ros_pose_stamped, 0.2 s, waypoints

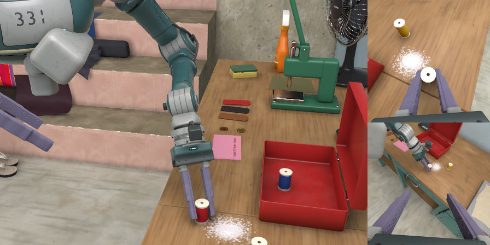R 279 -63 267, 13 68 -72, 99 -12 7, 80. L 332 211 23, 58 -18 -80, -30 -96 0, 27. Camera 868 -181 566, -75 49 -46, 55 84 -1
right_pose: {position: {x: 0.2787, y: -0.0629, z: 0.2666}, orientation: {x: -0.685, y: -0.625, z: -0.299, w: 0.225}}
right_gripper: {position: 0.0800}
left_pose: {position: {x: 0.3318, y: 0.2110, z: 0.0230}, orientation: {x: 0.937, y: -0.142, z: 0.316, w: 0.046}}
left_gripper: {position: 0.0272}

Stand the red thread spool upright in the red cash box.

left_pose: {position: {x: 0.3316, y: 0.2110, z: 0.0236}, orientation: {x: 0.937, y: -0.137, z: 0.317, w: 0.046}}
left_gripper: {position: 0.0001}
